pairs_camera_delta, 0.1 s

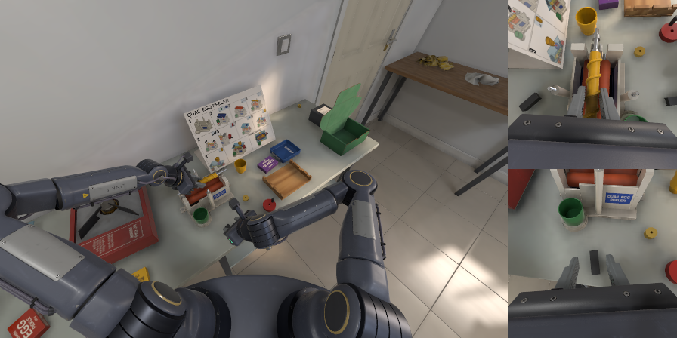R -78 201 698, -45 18 87, 68 -56 47, 44. L -215 53 781, 40 19 90, 58 70 -41, 23. Base. Camera 1551, 0 -64 -77

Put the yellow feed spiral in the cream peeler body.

R: position x=+0 y=+0 z=+0 rotation rx=+0.0 ry=-0.1 rz=+0.0 | L: position x=+0 y=+5 z=+5 grip=-6 | base forward=+0 left=+0 turn_left=+0.0
